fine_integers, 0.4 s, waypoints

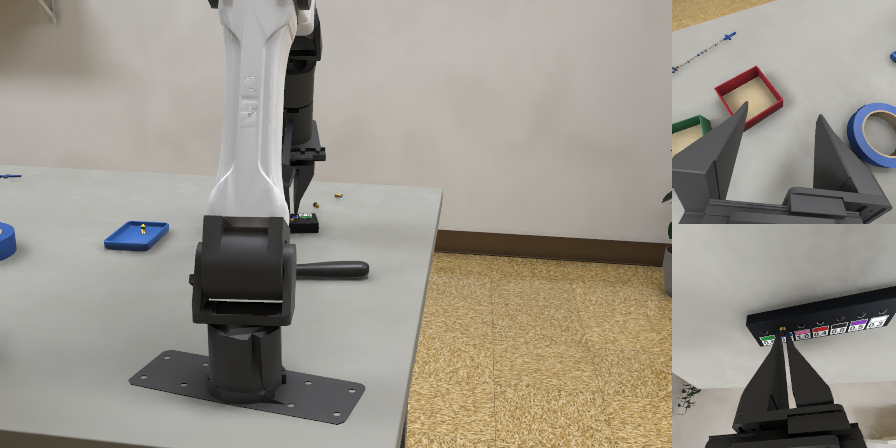R 470 -176 853, 32 15 -94, -44 90 0, 6. L 291 339 940, 77 -27 -57, -42 -90 -14, 75. Camera -505 -576 1167, 90 31 -30, 33 -94 1
47032,-17583,85326,-6379,27149,1120,599,29125,33853,93963,26340,-6909,14111,7500

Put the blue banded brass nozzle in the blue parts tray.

47060,-17569,87267,-6380,27149,1121,229,29118,33857,93956,26342,-6903,14110,7500
